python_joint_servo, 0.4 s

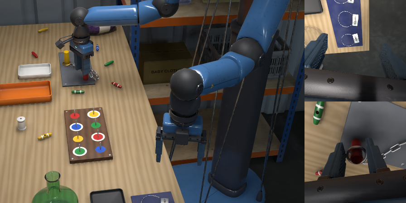R joints 42 1 84 0 -85 141, 345 -455 61, 0 0 -100, -5 -100 0, 38. L joints 9 31 76 0 -107 33, 605 300 250, 0 0 -100, -67 74 0, 94. Torso joints 845. Base. Camera 1361 928 1099, -59 -57 -57, -72 69 5
right.servo_j([0.732, 0.020, 1.469, -0.004, -1.491, 2.456])
right.gripper.move(0.038)
left.servo_j([0.161, 0.538, 1.327, 0.001, -1.867, 0.573])
left.gripper.move(0.094)
torso.move(0.845)
base.move(0.000, 0.000, 0.000)

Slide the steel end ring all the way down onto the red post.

right.servo_j([0.733, 0.033, 1.375, -0.005, -1.408, 2.456])
right.gripper.move(0.028)
